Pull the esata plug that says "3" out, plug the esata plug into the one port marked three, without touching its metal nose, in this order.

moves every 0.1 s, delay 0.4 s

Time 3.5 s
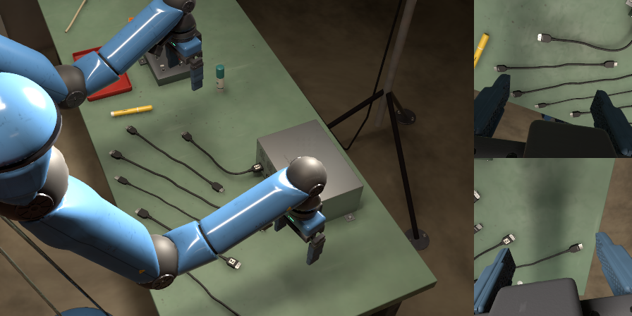C550 R532784425500600500560500420094e462745393 L469769540500600500560500420094e408735496

hold
B502501500
B506503500
B512507500
B518510500
B523512500
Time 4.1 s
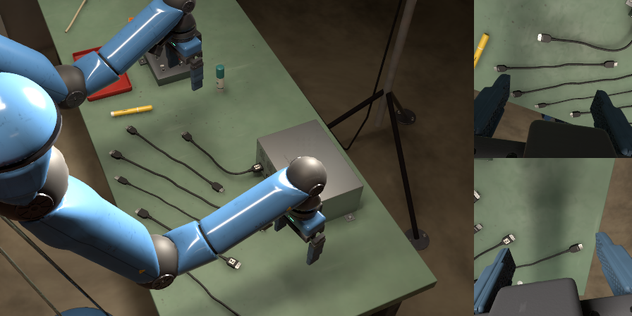C550 R532784426500600500560500420094e462745393 L470769541500600500560500420094e408735496

B526513500
B528515500
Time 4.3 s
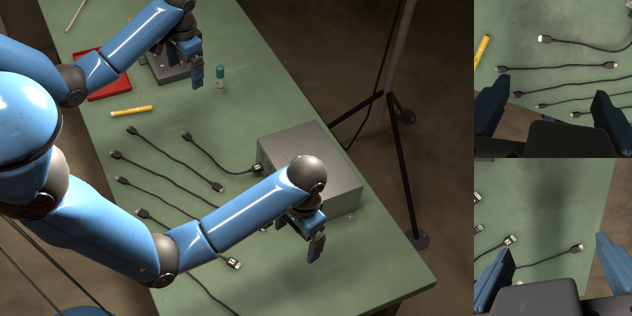C550 R533784427500600500560500420094e463745396 L470768542500600500560500420094e409735499

B529515500
B528514500
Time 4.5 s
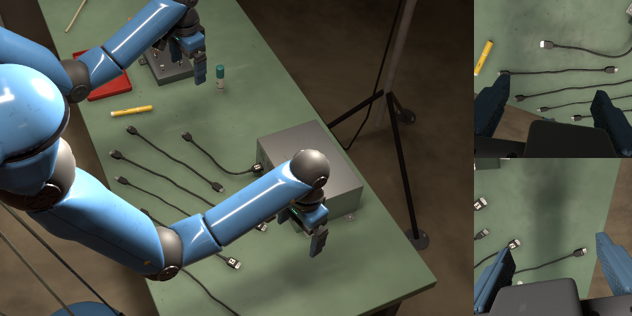C550 R535784433500600500560500420094e465745401 L473768548500600500560500420094e412735504

L499499499 B525513500
B521512500
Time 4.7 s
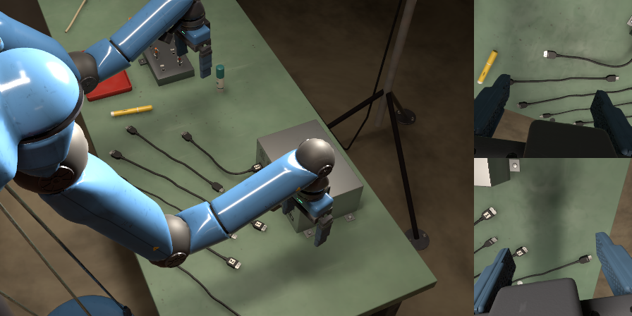C550 R539784440500600500560500420094e468745407 L476769555500600500560500420094e415735510

B517509500
B512506500
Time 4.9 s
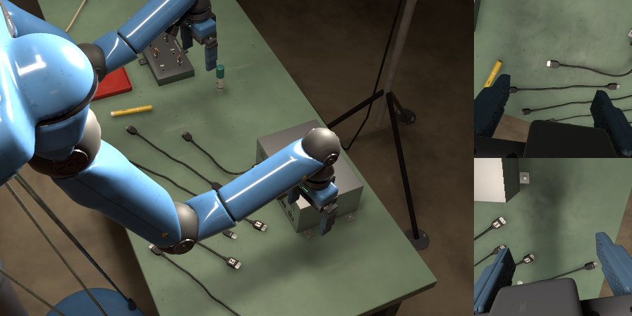C550 R543784448500600500560500420094e472745414 L480769563500600500560500420094e418735517

B506503500
hold
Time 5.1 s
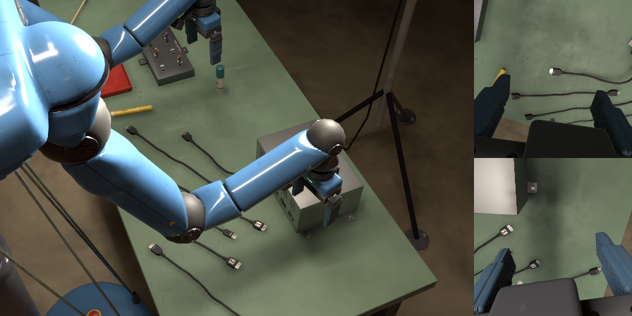C550 R545784453500600500560500420094e474745419 L482769568500600500560500420094e420735522

hold
R490502509501501499460
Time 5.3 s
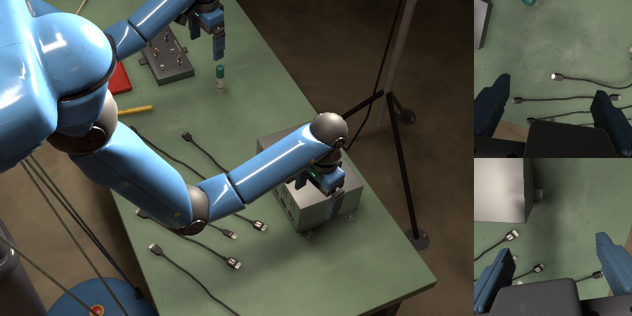C550 R546784455500600500560500420094e475745422 L483769570500600500560500420094e422735525

R481506522502503497460
R474510532502504496460
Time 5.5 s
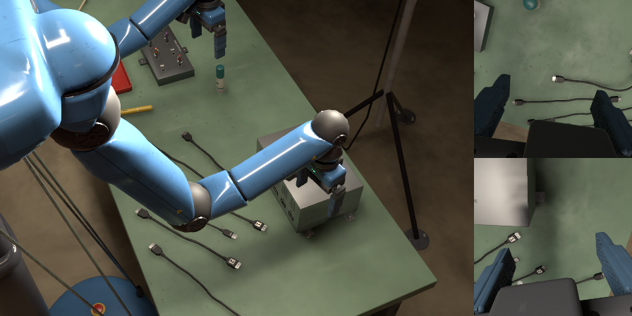C550 R546784455500600500560500420094e476745422 L484769570500600500560500420094e422735525

R471512538503505495500
R470513539503505495500
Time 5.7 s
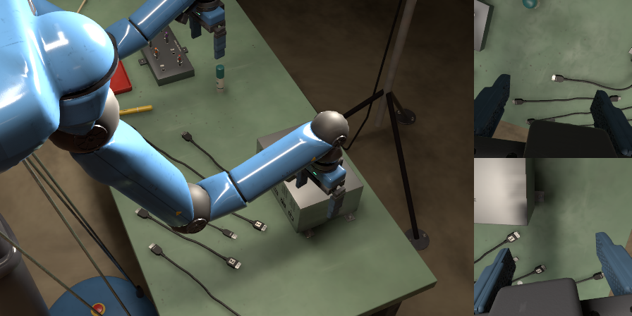C550 R544785456500600501559500419094e474745422 L483768569500600500560500420094e422735525

R469513537503505496460
R470515536504505496474
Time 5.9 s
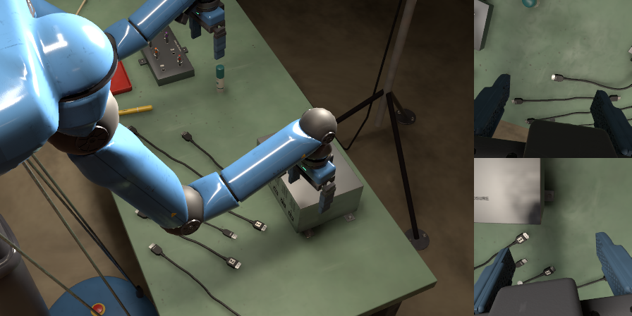C550 R538788465505600502556499417090e470747423 L483769569500600500560500420094e422735525

R471516536504505495500
R471517537504506495500
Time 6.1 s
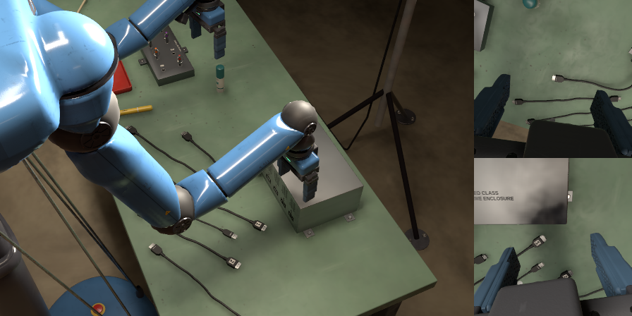C550 R531790475509600504552498415061e465748424 L483769570500600500560500420094e422735525

R472520538503506495500
R474523537503505495500
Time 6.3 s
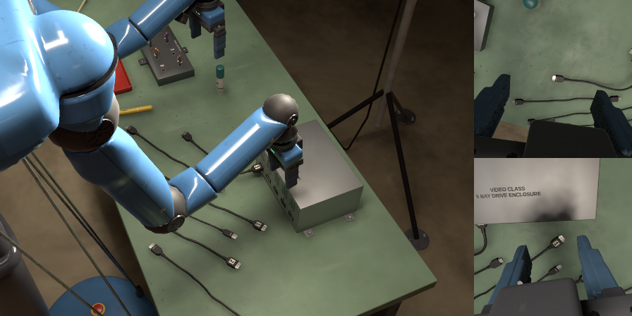C550 R525794483513599506549499413042e461749424 L483769569500600500560500420094e422735525

R477525535504504496500
R483527529503503497500
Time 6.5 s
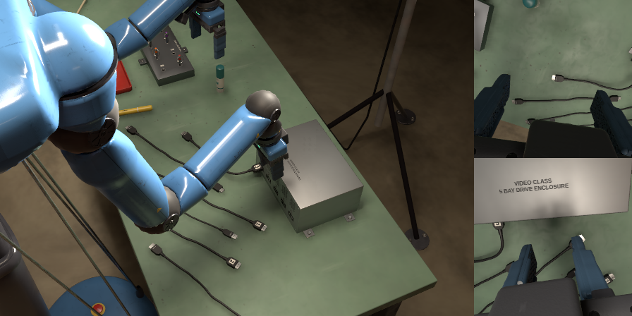C550 R518798491517598507544499410042e458749425 L483769569500600500560500420094e422735525

R489527521502502498500
R496522513
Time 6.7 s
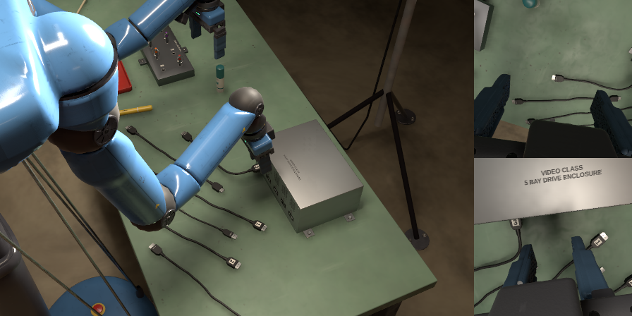C550 R513804500521597508541499409042e457749428 L483769570500600500560500420094e422735525

R500516506
R501508502
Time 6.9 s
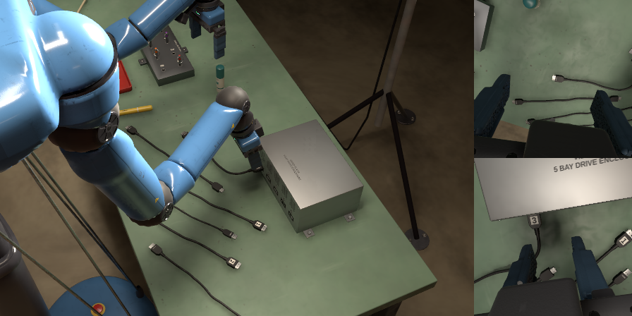C550 R510808505523597509539499408042e456748430 L483769570500600500560500420094e422735525

hold
hold
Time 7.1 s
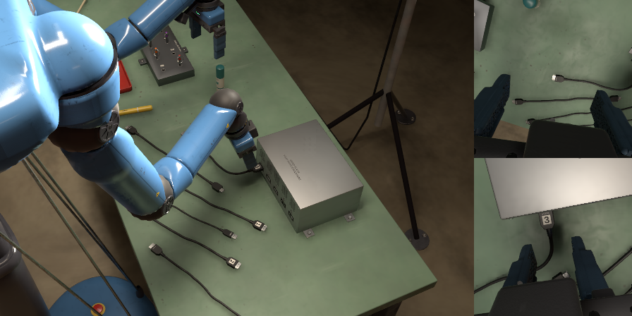C550 R509814508524597510538500408042e456748433 L483769569500600500560500420094e422735525

hold
hold
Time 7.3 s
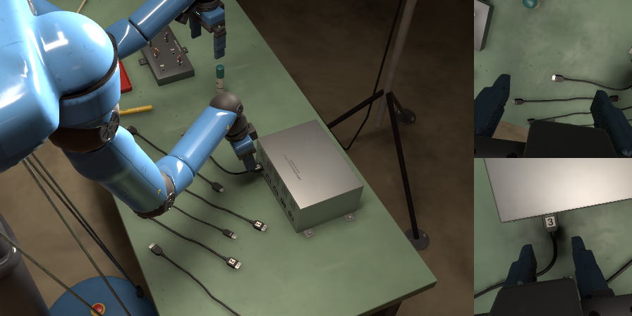C550 R509816508524597510538500408042e457747433 L483769569500600500560500420094e422735525

R504508501
R507517502
R508523503
R507525503
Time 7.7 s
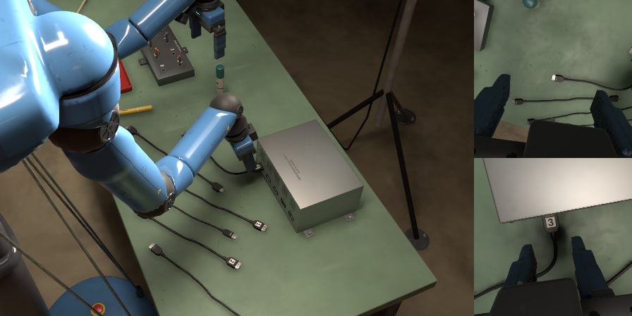C550 R509816508524597510539500408042e457747433 L483769569500600500560500420094e422735525

R504519502
R502511501
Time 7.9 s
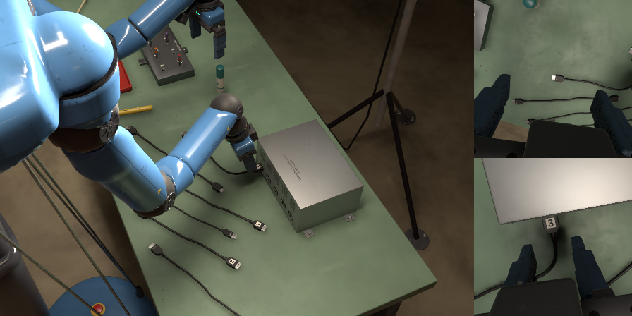C550 R511820509524597510539500408042e458747435 L483769569500600500560500420094e422735525

R501505500
hold
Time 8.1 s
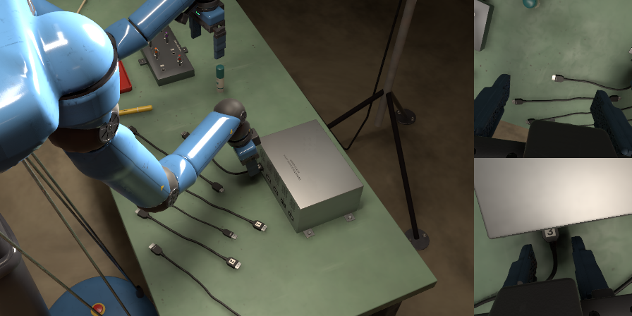C550 R513826509524597510538500408042e460745438 L483769569500600500560500420094e422735525

hold
hold
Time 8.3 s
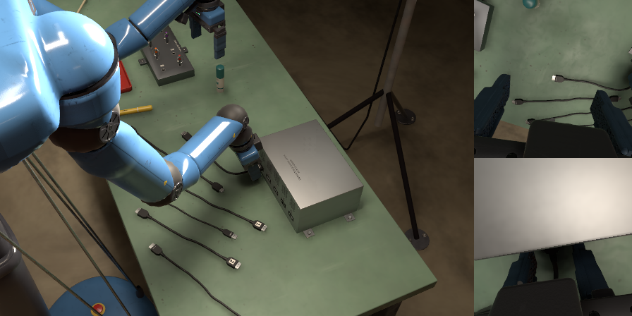C550 R513828510524597510539500408042e461745439 L484769570500600500560500420094e422735525

R500499500500500500460
R500499500500500500460
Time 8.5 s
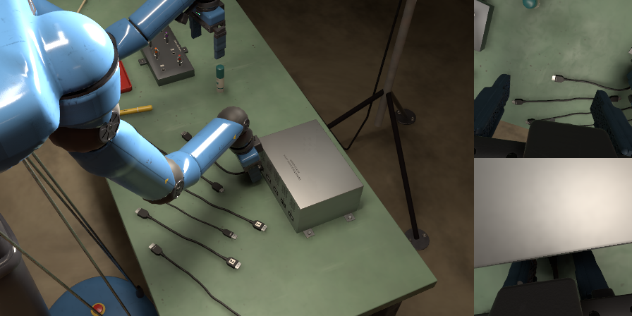C550 R513829510524597510539500408042e461744439 L483769569500600500560500420094e422735525

R500500500500500500460
hold
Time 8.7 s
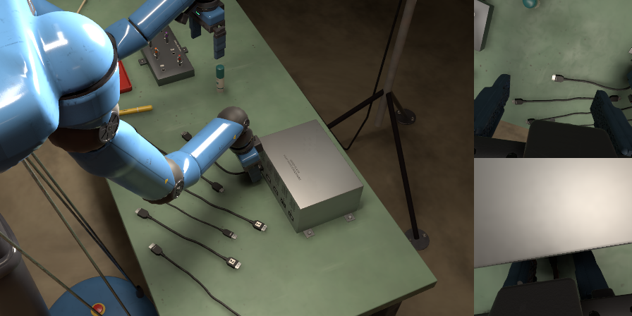C550 R513829510524597510539500408042e461745439 L483769569500600500560500420094e422735525

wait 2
R500499500500500500462
hold
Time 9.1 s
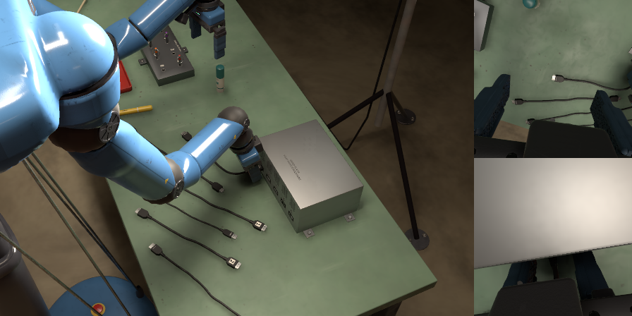C550 R513829510524597510539500408042e461744439 L483769569500600500560500420094e422735525

hold
hold
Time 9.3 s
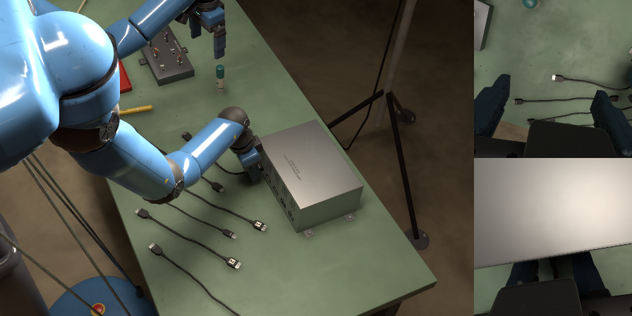C550 R513829510524597510539500408021e461744439 L483769569500600500560500420094e422735525

hold
R498500499
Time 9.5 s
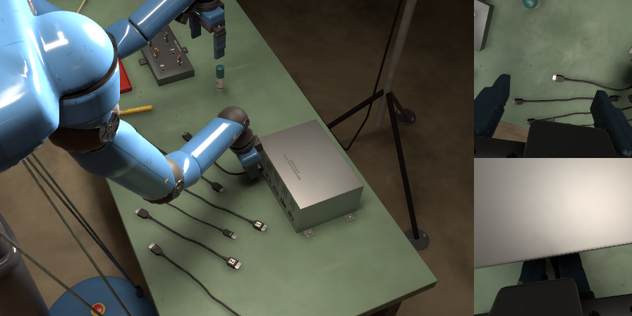C550 R513829510523597510539500408020e461744439 L483769569500600500560500420094e422735525

R496500497
R493499496
R490499495
R487499493
R486499493
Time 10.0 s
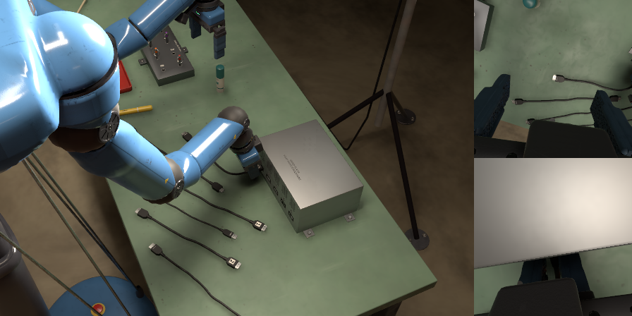C550 R513829510524597510539500408020e461745439 L484769570500600500560500420094e422735525

hold
hold
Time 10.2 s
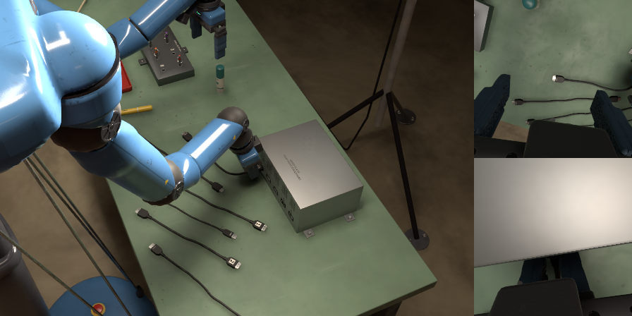C550 R513829510524596510538500408020e460745438 L484769570500600500560500420094e422735525

hold
hold
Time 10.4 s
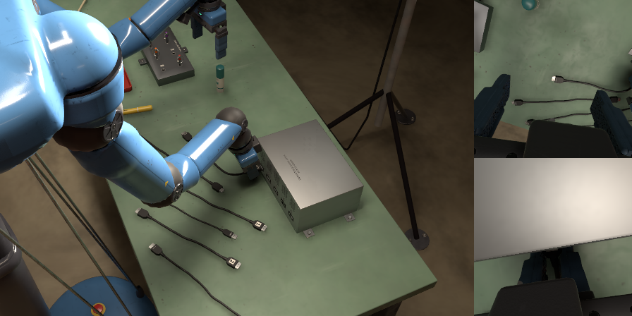C550 R510829508524597510539500408020e459746436 L484769570500600500560500420094e422735525

R501501500
hold
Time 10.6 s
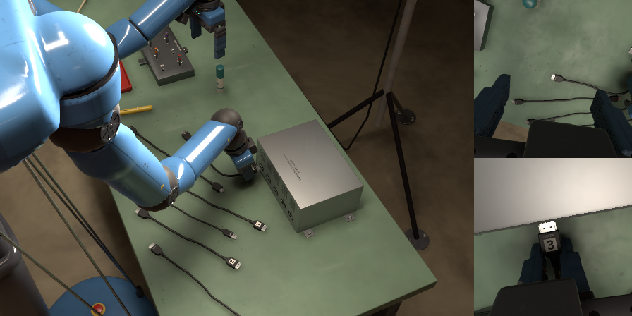C550 R509828508524597510539500408020e458746436 L483768569500600500560500420094e422735525

hold
hold
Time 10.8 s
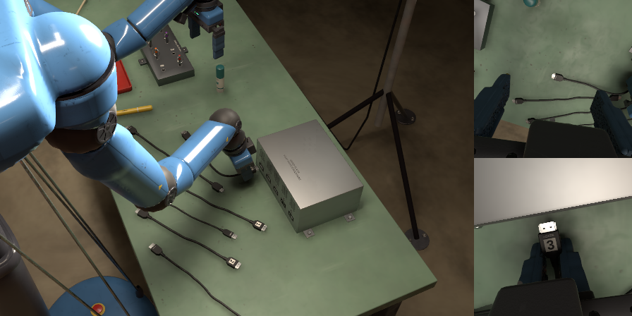C550 R509829508524597510539500408020e458746436 L483769569500600500560500420094e422735525

R503499490
R509500480
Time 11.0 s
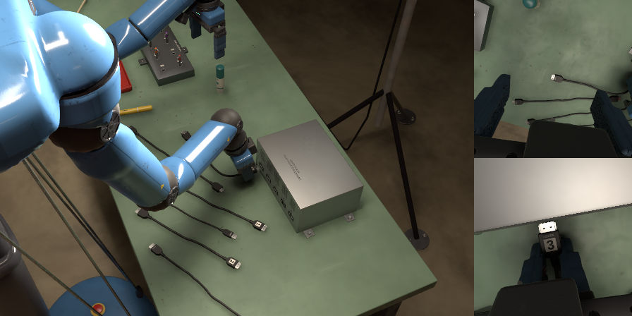C550 R509829508523597510539500408020e458746436 L484769570500600500560500420094e422735525

R513501473500501500500
R514500470
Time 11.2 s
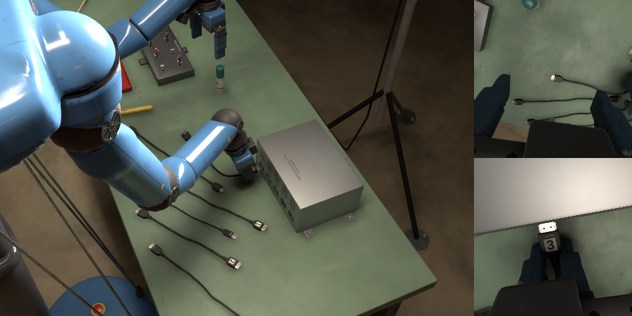C550 R509829508524597510539500408020e458746436 L483769569500600500560500420094e422735525

R514500471500501500500
R512499475
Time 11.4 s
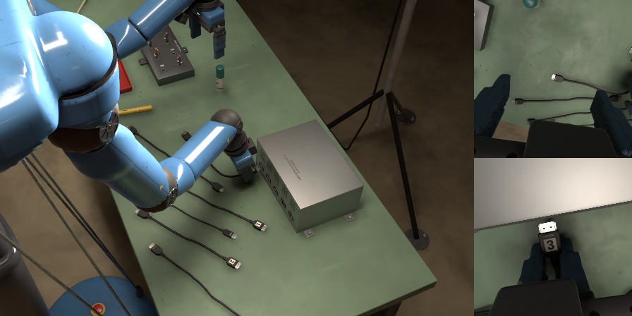C550 R510828505524597510538500408020e458748432 L483769569500600500560500420094e422735525

R510499483
R507500490
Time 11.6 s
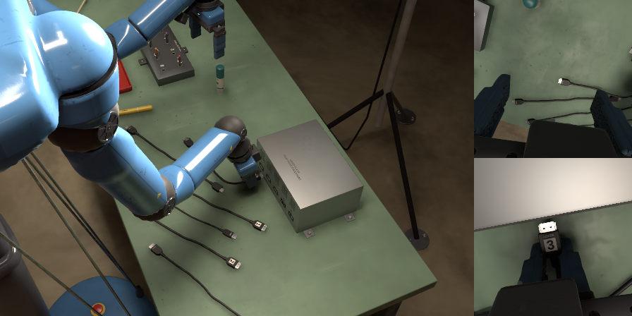C550 R513829499524597510538500407020e456749428 L483769570500600500560500420094e422735525

R504500495
hold
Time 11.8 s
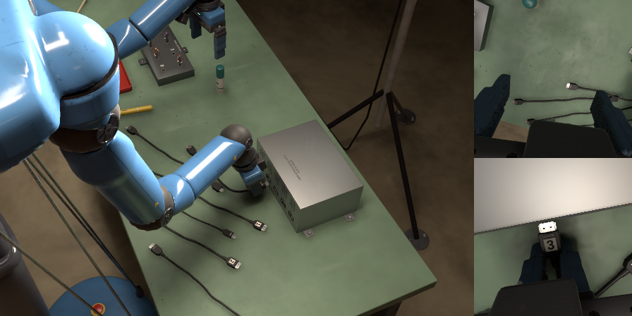C550 R516829492523597510537501407020e456750424 L484769569500600500560500420094e422735525

hold
hold
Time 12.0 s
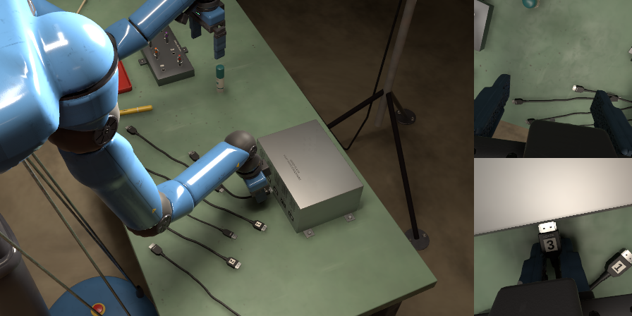C550 R518829489524597510537500407020e456750423 L483769569500600500560500420094e422735525

R501499501
R502499502
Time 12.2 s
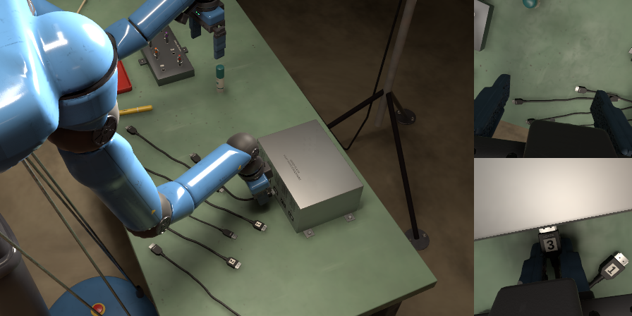C550 R518829488524597510537500407020e455750423 L483769569500600500560500420094e422735525

R503500502
R504500502
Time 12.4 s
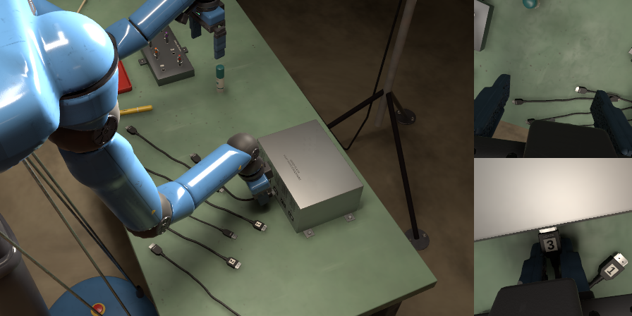C550 R519829488524597510537500407020e455750423 L483769569500600500560500420094e422735525

R504500502
R505500502
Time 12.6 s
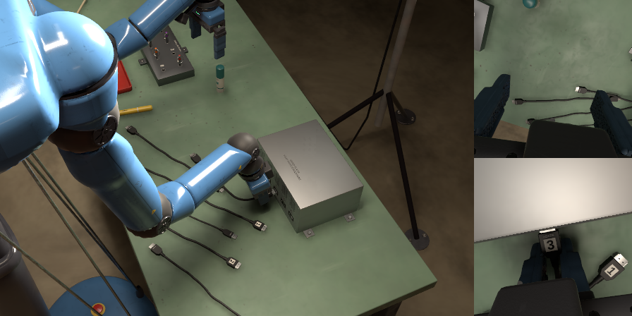C550 R519829489524597510537500407020e456750424 L483769569500600500560500420094e422735525

R507500503
R509500504
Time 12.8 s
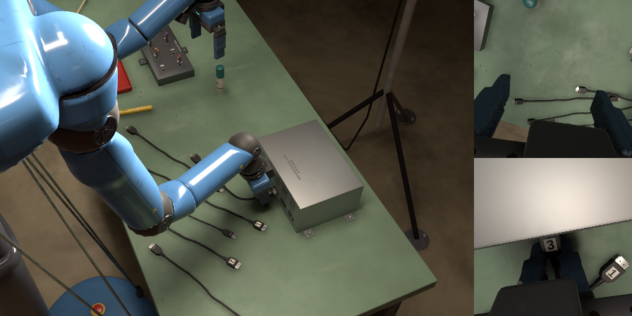C550 R520829489524597509537500407020e457750424 L483769569500600500560500420094e422735525

R511500505
R513500506
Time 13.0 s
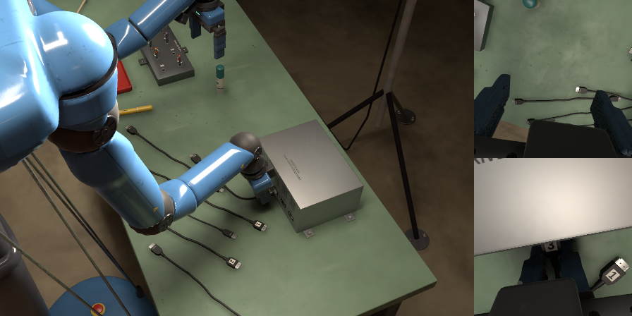C550 R520829489523597509537500407020e457750425 L483769569500600500560500420094e422735525

R512500506
hold
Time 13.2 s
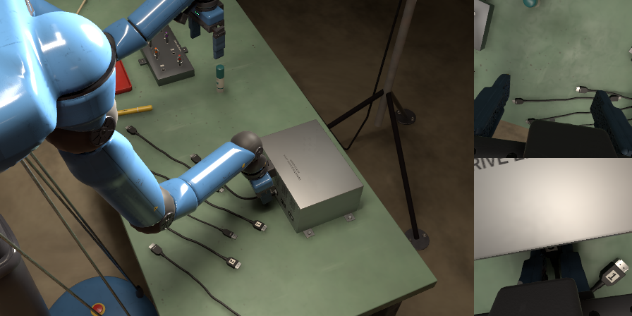C550 R521829489523597509537500407020e458749426 L483768569500600500560500420094e422735525

R507500503
R503500502
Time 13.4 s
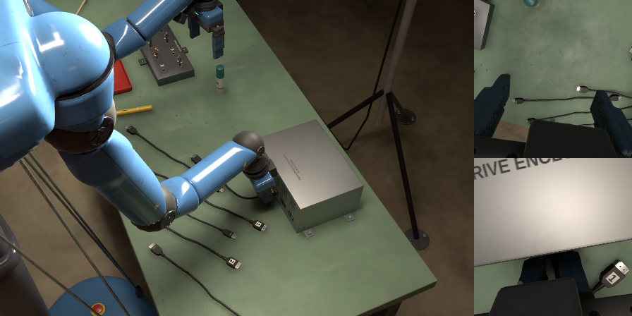C550 R522829490522597509537500407020e459749427 L483768569500600500560500420094e422735525

R500499500
R498499499501500499500
R498499499
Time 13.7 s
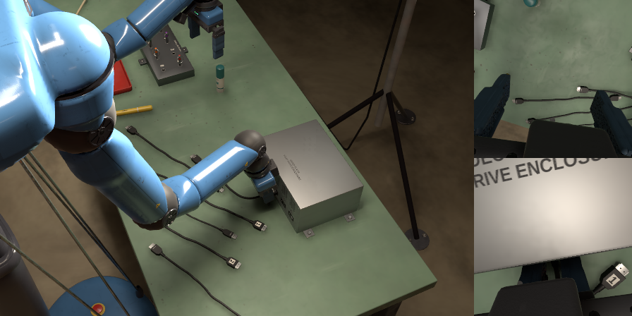C550 R522829490522597509537500407020e459749427 L483768569500600500560500420094e422735525

R498499499
hold
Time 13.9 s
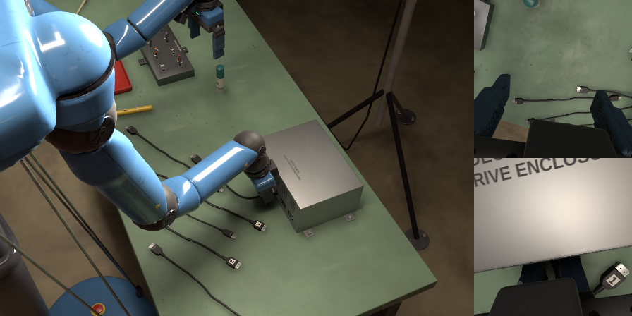C550 R522829490523597509537500407020e458749426 L483769569500600500560500420094e422735525

hold
R498499499500500500522
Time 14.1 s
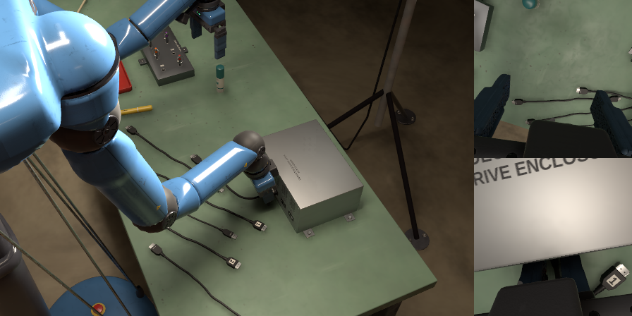C550 R522829490524597510537500407020e458749425 L484769570500600500560500420094e422735525

R499499500
hold
